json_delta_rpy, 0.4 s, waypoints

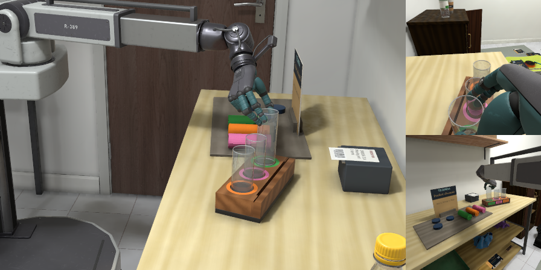R 749 -435 171, 53 -30 -79, -49 -87 1, 47, tips 14 13 122, 24 76 123, 6 74 123, -8 28 65, -17 31 57. Base. Camera 605 -1795 668, 0 93 -38, 100 1 2

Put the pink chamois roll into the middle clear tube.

{"arm": {"position": {"x": -31.4, "y": 58.3, "z": 53.2}, "rotation": {"roll": 0.0, "pitch": 0.0, "yaw": 7.8}, "grip": 0.75, "thumb": {"thumb_x": 0.8, "thumb_y": -8.5, "thumb_z": -0.7}, "index": {"index_x": 0.0, "index_y": 13.3, "index_z": -0.2}, "middle": {"middle_x": 0.0, "middle_y": 14.6, "middle_z": -0.2}, "ring": {"ring_x": 0.0, "ring_y": 1.0, "ring_z": 5.0}, "little": {"little_x": -1.1, "little_y": 0.7, "little_z": 10.6}}, "base": {"forward": -0.1, "left": 0.0, "turn_left": 0.0}}
